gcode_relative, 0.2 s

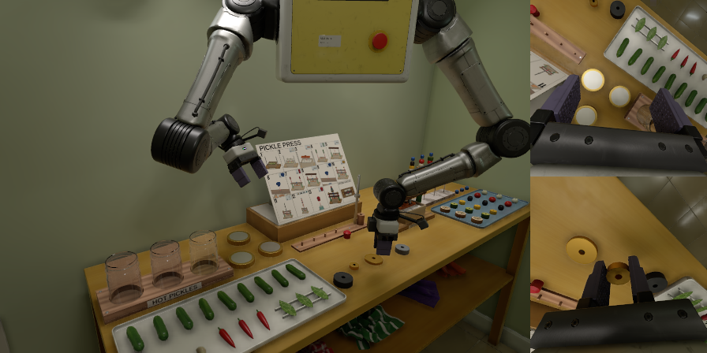R -18 -165 87, 0 0 -100, -98 17 0, 28. L 93 214 279, -35 -51 -79, -84 55 2, 94. Base. Camera -874 232 594, 95 -5 -31, -5 -100 0

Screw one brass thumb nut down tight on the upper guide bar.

T1 G91 G1 X34.6 Y-27.5 Z13.8 A0.0 B-0.2 C5.2 S0.4
